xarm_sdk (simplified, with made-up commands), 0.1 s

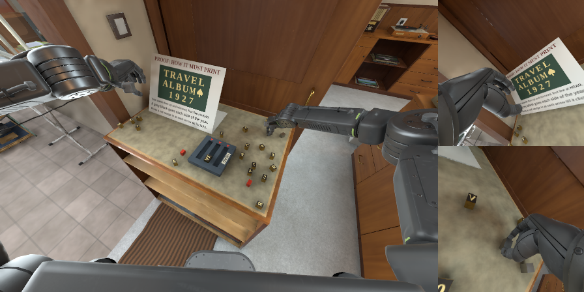R 660 -217 33, 0 0 -100, 100 5 0, 9, tips 13 24 104, 13 54 105, 5 36 61, -8 34 54, -18 33 49. L 544 262 316, 47 -1 -88, -88 0 -47, 31, tips 13 -18 104, 18 -61 105, 3 -61 105, -10 -62 102, -23 -64 92. Base. Camera 131 4 539, 64 3 -76, 5 -100 0
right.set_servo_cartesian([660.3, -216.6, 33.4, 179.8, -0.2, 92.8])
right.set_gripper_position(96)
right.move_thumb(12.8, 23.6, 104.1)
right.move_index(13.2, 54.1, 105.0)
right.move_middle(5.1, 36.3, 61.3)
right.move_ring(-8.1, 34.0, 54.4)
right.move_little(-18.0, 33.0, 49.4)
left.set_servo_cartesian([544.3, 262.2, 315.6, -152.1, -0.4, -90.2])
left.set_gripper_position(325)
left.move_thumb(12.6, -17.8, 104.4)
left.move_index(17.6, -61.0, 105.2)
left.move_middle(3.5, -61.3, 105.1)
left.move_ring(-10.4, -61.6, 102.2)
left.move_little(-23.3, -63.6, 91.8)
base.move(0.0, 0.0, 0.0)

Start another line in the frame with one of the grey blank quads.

right.set_servo_cartesian([660.6, -216.4, 34.6, 179.8, -0.3, 92.8])
right.set_gripper_position(0)
right.move_thumb(13.7, 37.9, 99.5)
right.move_index(14.9, 40.9, 100.3)
right.move_middle(5.1, 36.4, 58.3)
right.move_ring(-8.1, 34.0, 52.4)
right.move_little(-17.0, 33.0, 47.7)
left.set_servo_cartesian([544.2, 262.2, 315.7, -152.1, -0.4, -90.2])
left.set_gripper_position(326)
left.move_thumb(12.8, -17.9, 104.5)
left.move_index(17.6, -61.9, 105.4)
left.move_middle(3.5, -60.6, 105.3)
left.move_ring(-10.4, -62.1, 102.3)
left.move_little(-23.3, -63.9, 91.9)
base.move(-0.1, 0.1, 0.0)
